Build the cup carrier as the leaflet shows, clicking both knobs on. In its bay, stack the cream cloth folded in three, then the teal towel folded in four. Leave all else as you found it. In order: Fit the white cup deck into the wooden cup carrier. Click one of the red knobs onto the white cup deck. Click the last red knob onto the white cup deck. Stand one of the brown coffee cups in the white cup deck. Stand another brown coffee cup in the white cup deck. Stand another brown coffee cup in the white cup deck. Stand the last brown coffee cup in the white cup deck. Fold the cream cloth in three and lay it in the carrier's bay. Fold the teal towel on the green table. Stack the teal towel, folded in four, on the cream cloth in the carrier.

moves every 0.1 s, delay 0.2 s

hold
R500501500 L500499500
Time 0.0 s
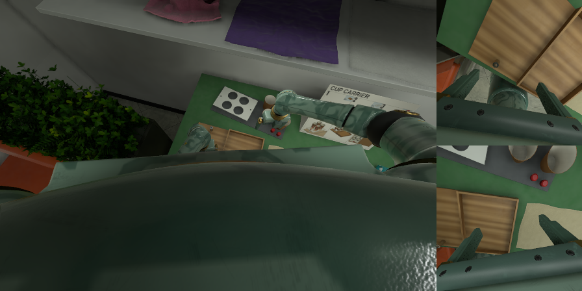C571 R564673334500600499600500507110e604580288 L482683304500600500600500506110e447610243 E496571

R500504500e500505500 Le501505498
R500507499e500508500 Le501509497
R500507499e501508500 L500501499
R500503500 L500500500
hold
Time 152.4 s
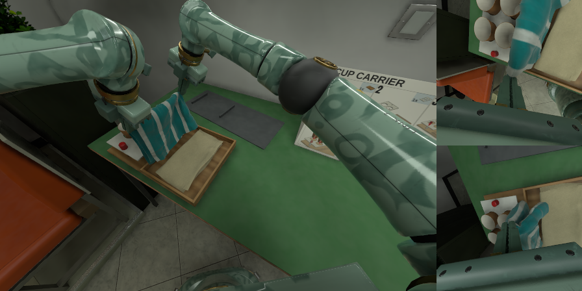C549 R466568374462590521578544455002e538532313 L438568325462590521579543456002e394521280 E491549

hold
R502503498501500501500 L503503498501500501500
R505508497 L506508497501500502500
R510515495501500503500 L510515496502500503500
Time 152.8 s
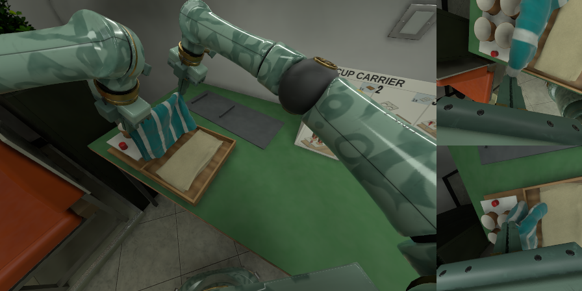C549 R466568374462590521578544455002e538532313 L439568325462590521579543456002e394521280 E491549

R513520493502500504500 L512520495502500504500
R515524492503500505500 L515524494503500504500
R516524491502500505500 L517524493503500504500
R518525489502499504500 L518525491502500504500e518511513
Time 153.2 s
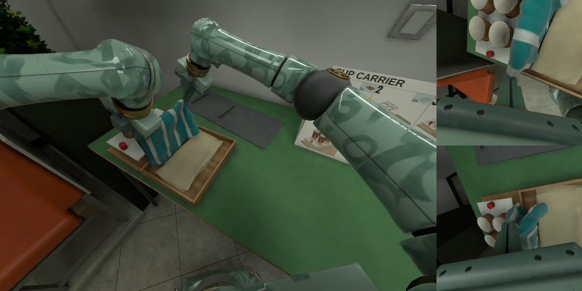C549 R470575372458588524576548456002e548537315 L443575323458588523576548457002e397523283 E491549

R520525488502499503500 L520525489502501503500
R523526487501500502500 L523526487502500502500
R525526485501500502500 L525526485501500502500
R526526484501500502500 L526525484501500502500
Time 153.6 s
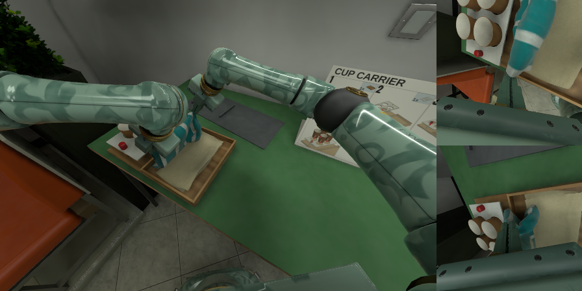C549 R478585367454584527573554458002e563546315 L451585319454585527573553458002e405526288 E491549

R525525485501500502500 L526525485501500502500
R523524487 L524524486e529514510
R522523487 L522523487e525516508
R521521488 L521521487500500500500e523515506
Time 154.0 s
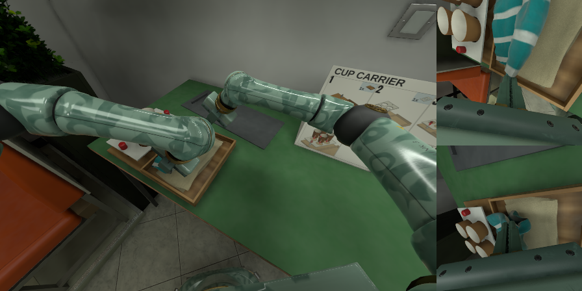C549 R489596361451583528572556459002e578554312 L461596313451583528572556459002e417530294 E491549

R520520488 L520520487
R520519488 L520519488
R519519488 L519518489
R515514491 L515514491
